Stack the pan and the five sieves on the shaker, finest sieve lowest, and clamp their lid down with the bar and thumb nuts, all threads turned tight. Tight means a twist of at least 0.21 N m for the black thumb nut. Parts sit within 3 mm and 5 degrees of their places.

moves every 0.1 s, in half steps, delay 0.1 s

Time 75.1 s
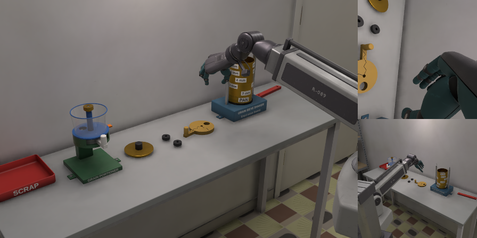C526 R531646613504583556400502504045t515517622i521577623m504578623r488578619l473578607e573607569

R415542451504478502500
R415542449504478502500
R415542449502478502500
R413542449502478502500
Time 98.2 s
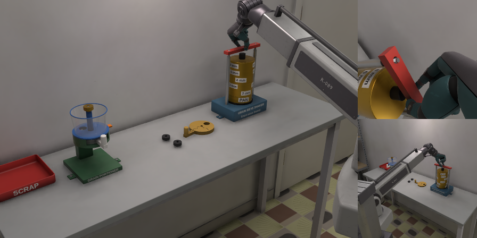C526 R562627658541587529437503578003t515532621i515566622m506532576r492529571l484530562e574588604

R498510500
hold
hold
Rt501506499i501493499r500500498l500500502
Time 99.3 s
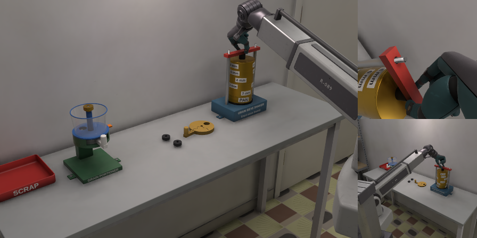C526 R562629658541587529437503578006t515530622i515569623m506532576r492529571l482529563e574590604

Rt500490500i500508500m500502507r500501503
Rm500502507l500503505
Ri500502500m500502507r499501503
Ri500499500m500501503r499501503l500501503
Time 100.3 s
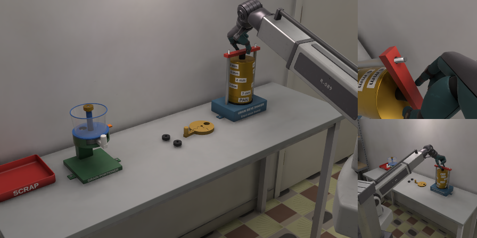C526 R562628658541587529437503578021t515519622i515576623m507536586r492531578l482532570e574590604

R500442500
R500454500l500500501
R498472502
hold
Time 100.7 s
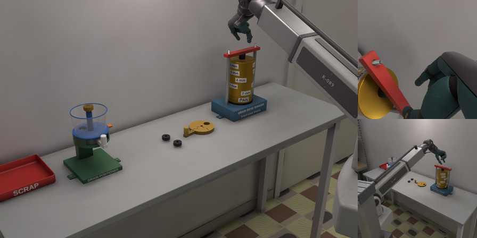C526 R562617658540587529437503578021t515519622i515576623m507536586r492531578l482532570e574581605

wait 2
R500500500t500499500i500502500m500501501
Rt500493502i501508500m499505509r499501503l500501501
Rt500483502i501518498m497525528r498508523l499505514
Rt500478501i504523497m497544534r495536541l494524531
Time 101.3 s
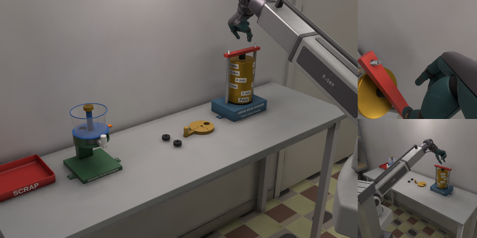C526 R562617658541587529437503578025t515518622i516579623m506537589r491532579l482532571e574580605

Rt500478499i505519497m499555525r497561537l491553530
Rm500540510r498562517l492558514
Rm501524501l495544498
Rm500513499r500518497l500518495
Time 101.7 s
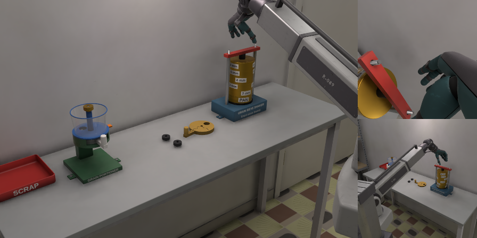C526 R562617658541587529437503578090t515492623i521602619m504592624r487587623l473580605e574580605

Rl500507497
R485498491498498502500t500503500i500497501m500495500r500498499l500499501
R464492474496492504500t500507500i500494502m500489500r500493500l500496502
R443496457495486508500t500510500i500491503m500489500r500490499l500492503
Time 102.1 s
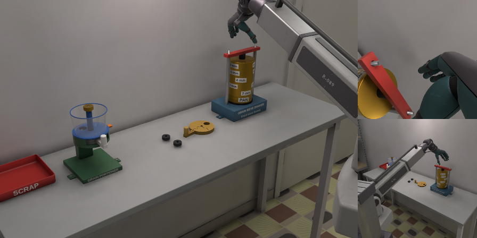C526 R561617658540587529437503577093t515491622i521603619m504603623r487604620l472599600e573579604

R428510444493482510500t500510500i500490503m500490500r500490499l501491504
R420528437491480511500t500510500i500490502m500490500r500490500l500492503
R422542437489478511500t500511500i500489501m500489500r500490500
R426552438487476511500t500509500i500489501m500489500r500489500l500494502
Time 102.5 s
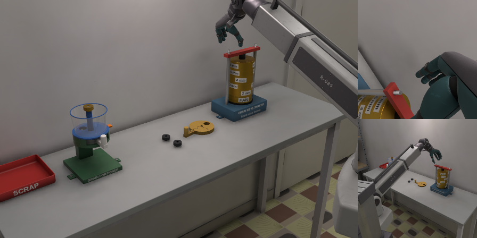C526 R546619646530591529427502569072t515503622i521591622m504588623r487591619l472588604e567580596

R430560440487476511500t500508500i500489500m500495500r500489500l501493502
R434566444487476511500t500507500i500496500m500495500r500495500l501496501
R437570446487476509500t500507500i500498500r500496500l500496501
R439572446487478509500t500504500m500499500
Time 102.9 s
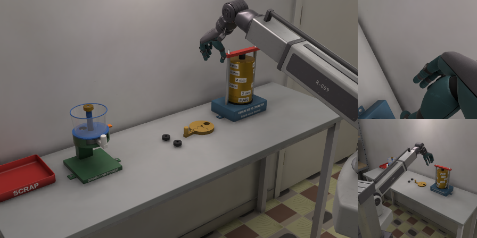C526 R531631633518595525416502554050t515514622i521578623m504579623r487579620l473581607e561590590

R439574446487478509500t500501499i500494500m500497499
R439574446486476507500t500497500i500500499m500499500l500499500
R439574448486476507500t500500499i500499500
R439574448486476507500t500504499i500498500m500499500
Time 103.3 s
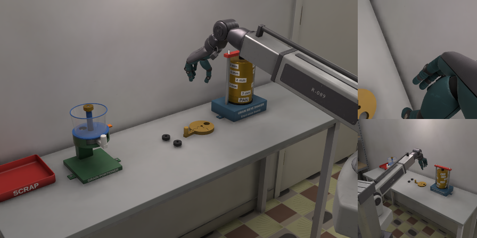C526 R517647620509598518408502539044t515517622i521575623m504575623r487577620l472579607e555602586

R437572446486476505500t501513498i500492500m500497499
R437572446486476505500t500501500i500500499m500501500
R437572448486476505500i500503500l500499500
R439574450486476503500
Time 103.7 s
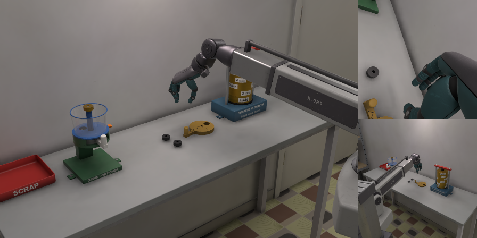C526 R503662608503599510402501521034t516524621i521572623m504574622r487577620l472578607e547615584

R439576450488478503500
R451574459490482503500l501499500
R468564474492488500500
R483544489496494500500
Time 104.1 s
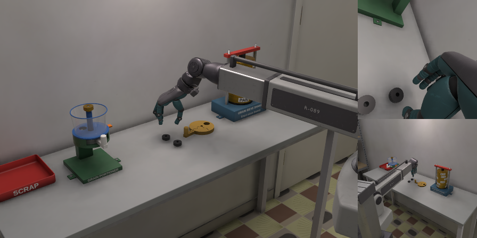C526 R490678597500600502400500505042t515519622i521576623m504576623r487577620l472577607e537628583

R494520496
hold
hold
hold
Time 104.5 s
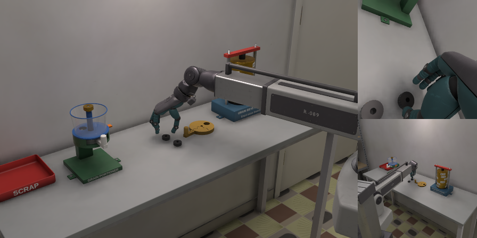C526 R488684595500600500400500503042t515519622i521576623m504576623r487577620l473577607e535633583

R502514500r500497500l499500500
R504530500498498500500t500506500i500496500m500498500
R502532502t500501500i500498500r500499500
R500526502t500504500i500498500r500499500
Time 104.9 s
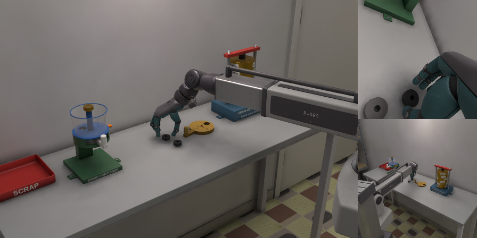C526 R489688595500600500400500502038t515521622i521574623m504575623r487575620l472577607e535636583

R500514500t500499500
R500504500
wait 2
Rt501511500i501494500m499494501r500498500l501496501
hold
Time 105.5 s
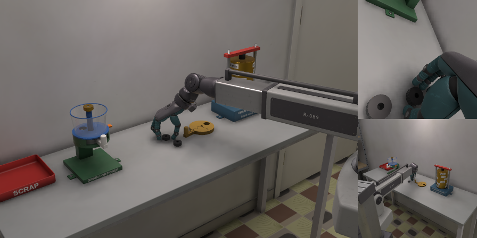C526 R489691595500600500400500502038t515521622i521574623m504574623r487574620l472577607e535639583

Ri500494500m500493500r500498500l501498500
Rt501504500i499495499m501492499l500502500
Rt501506500i499495500m501492499
Rt501509499i499495499m501492499
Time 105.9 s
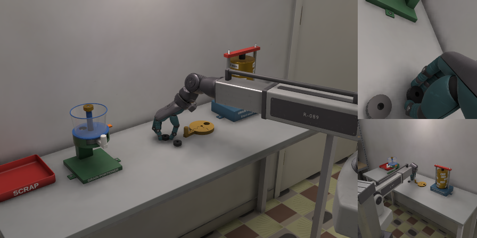C526 R489691595500600500400500502024t516529622i521568623m504568624r487572620l473574608e535639583

Rt501514497i500495499m500491498
Rt501516496
Rt501517495m500491497
Rt500517495
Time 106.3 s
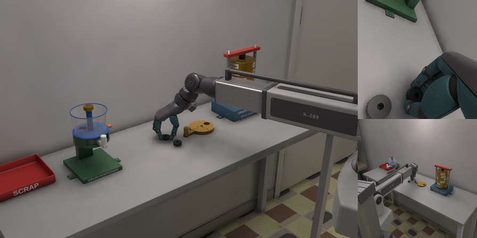C526 R489691595500600500400500502022t517530623i521567623m504566625r487572620l473576608e535639583

hold
hold
R500486502
R500470502
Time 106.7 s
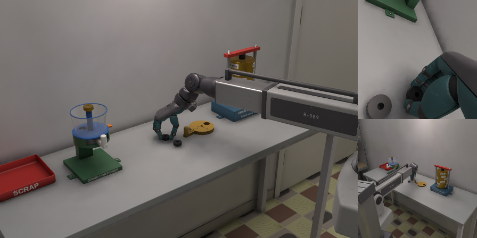C526 R489690595500600500400500502021t517531623i522567623m503567625r487572620l473576608e535639583

R498464502
R498470500
R500482500
hold
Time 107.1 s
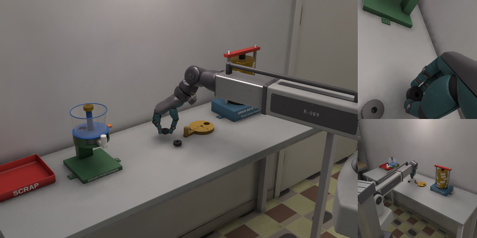C526 R488683595500600500400500502021t517531623i522567623m503567625r487572620l473576608e535633583

hold
hold
R511474511500502500500
R523446523
R538434536502504500500
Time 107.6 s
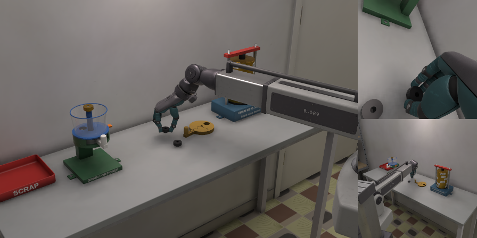C526 R489681596500600500400500502021t517531623i522567623m503567625r487572620l473576608e536631583

R551430545502506500500
R557430551502506500500
R559430554502506498500
R559430554500506498500
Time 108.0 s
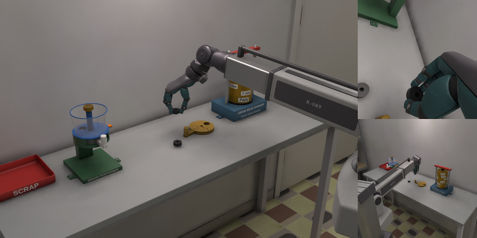C526 R500666605500600501400500506021t517531623i522567623m503567625r487572620l473576608e545618589

R557430553500506498500
R557430553502506498500
R557428553502506498500
R555428551502506498500
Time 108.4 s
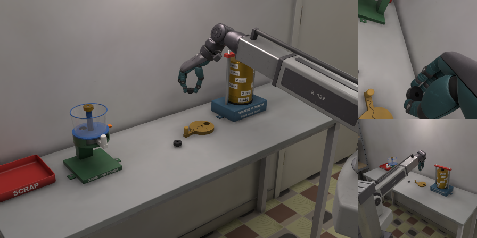C526 R513650616501600502401500510021t517531623i522567623m503567625r487572620l473576608e556605598

R555428551502506498500
R555428551500506500500
R557428553500506500500
R559432554502506498500
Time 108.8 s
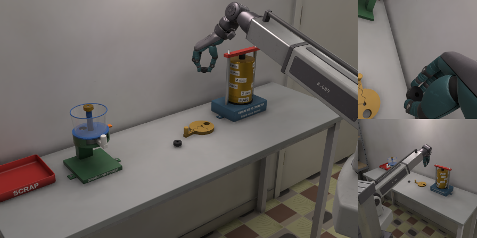C526 R526634627501600503401501515021t517531623i522567623m503567625r487572620l473576608e566591606

R562438556502506498500
R564448558502506498500
R564458558502506498500
R553480549500504498500
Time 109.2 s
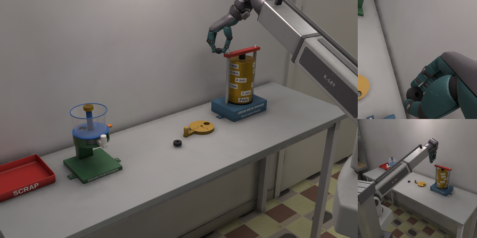C526 R540620639502600504402501519021t517531623i522567623m503567625r487572620l473576608e577579615

R538500534500504498500
R519506517
hold
hold
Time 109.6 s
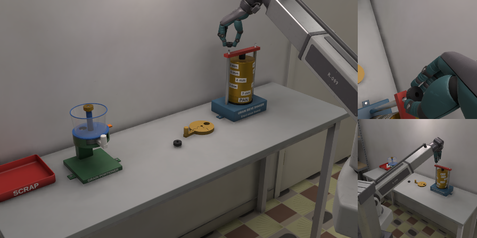C526 R549618647503600504403502522021t517531623i522567623m503567625r487572620l473576608e584576622

hold
hold
R498510500
R498520500
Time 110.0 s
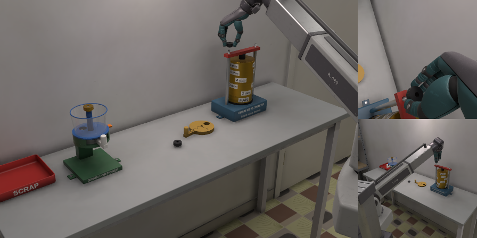C526 R549618647503600504403502522021t517531623i522567623m503567625r487572620l473576608e584576621

R498520500
R498516500
R498516500
R498514500
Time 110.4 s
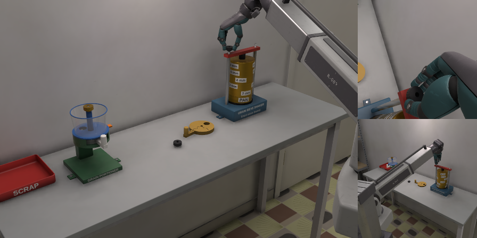C526 R549622647503600504403502522021t516531623i522567623m503567625r487572620l473576608e584580621

R498508500
hold
hold
R498502500500514498500
R498502500500534498500
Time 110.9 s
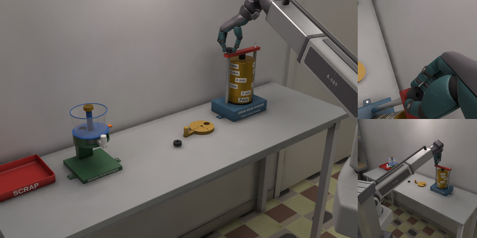C526 R548624647503600504403502522021t516531623i522567623m503567625r487572620l473576608e584581621

R496502500500556500500
R496502500502576500500
R496502500502588500500
R496502502500594502500
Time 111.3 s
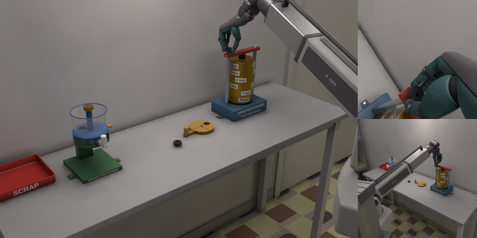C526 R548624647505600502419503558021t516532623i522567623m503568625r487572620l473576608e580582612

R496502504500596502500
R496500504502598500500
R496500504502598500500
R496500504502598500500
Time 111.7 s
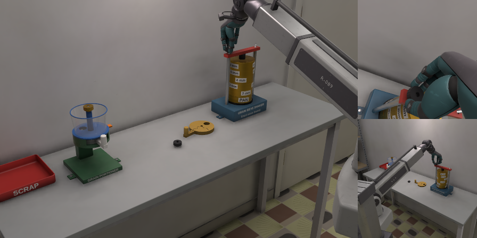C526 R547624647505600498477503597021t516532623i522567623m503568625r487572620l473576608e568582603

R498500504500598500500
R498500504500592500500
R498500504502558498500
hold
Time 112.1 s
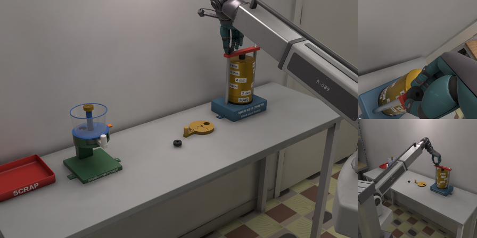C526 R547624648502600496547503588021t516532623i522567623m503568625r487572620l473576608e551581606

R500500500
hold
Rt499501499i500496499m501492497
R500500500498496500500t499500500i500499500m500497500
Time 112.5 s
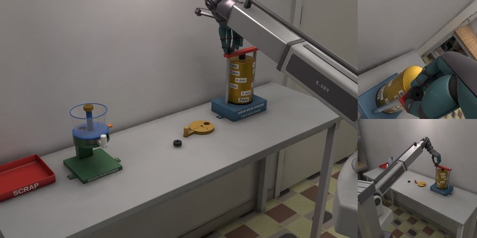C526 R547624648503600496554502584021t516532623i522567623m503568625r487572620l473576608e548581607

R500500500498492500500t500501500i500501500m500501500
R498500498500482500500t500501500r500501500l500501500
R500500498500468500500t500500499i500501500m500501500r500502500l500502500
R500500498500440500500t500499500i500501500m500501500
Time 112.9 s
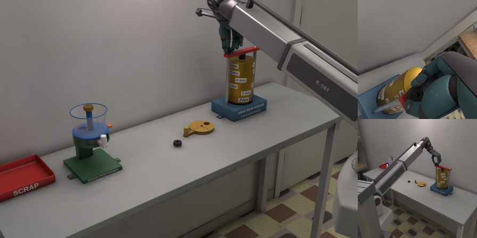C526 R547624648503600496545502589024t516530623i522569623m503570625r487572620l473576607e550581606

R502502498500416500500t499497500i500503500m500503500r500504500l500504499
R502500498500404502500t499492499i500506500m500506498r500506500l500506499
R504500498500402504500t499491499i499508500m501506498r500508500l500508498
R504500500500402504500t499494499i499505500m501503498r500505500l500505499
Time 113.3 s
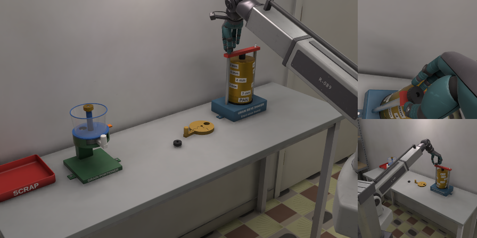C526 R547624648504600498483503599034t515525623i522574623m503574624r487578620l473581606e564582603

R504500502500402504500i499501500m501500499r500502500l500501500
R502500502498402504500i500499500m500498500r500499500
R502500502498402502500i500498500m500498500r500498500l500498501
R500500504498402502500i500498500r500497500l500498501
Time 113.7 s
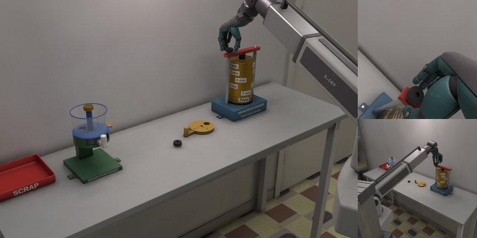C526 R548624647502600501421502562040t515521622i521576623m504575623r487581620l473584606e580582610

R500500504496410504500i500498500r500497500l500497501
R500500504496444502500r500497500l500497501
R498500502498480500500r500497500l500497501
R498500500498496500500r500497500
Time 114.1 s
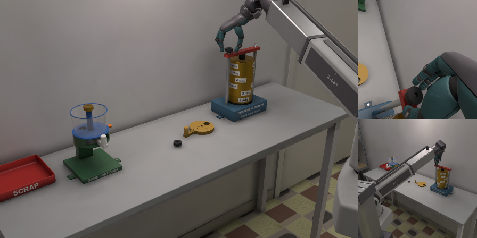C526 R548624648500600501401500514038t515521622i521574623m504574623r487577620l472580607e585582625

Rl500498500
Rl500497500
R498500500
R488500497l500498501
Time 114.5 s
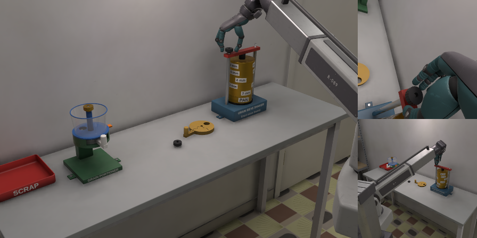C526 R548624648500600500401500513038t515521622i521574623m504574623r487575620l472577607e585582626

R476500493l501498501
R471500488
R471500484l500501500
R465502492t502506500
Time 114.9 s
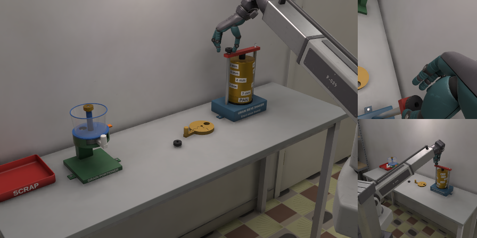C526 R544624646500600500401500513044t514515623i521574623m504574623r487575620l473575608e582582625

R464502504t502509499
R469502522t499511499
R480502533t496511498
R498502538t492508498
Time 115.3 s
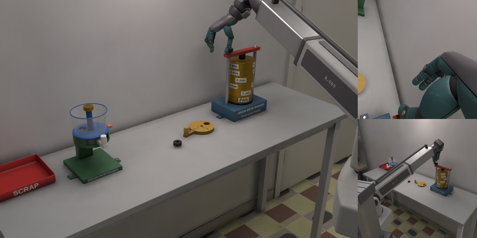C526 R538624647500600500401500513037t522522622i521574623m504574623r487575620l473576607e576582626

R516502537t491502499
R530502524t492496501
R537502508t494492502
R533502490t497490502
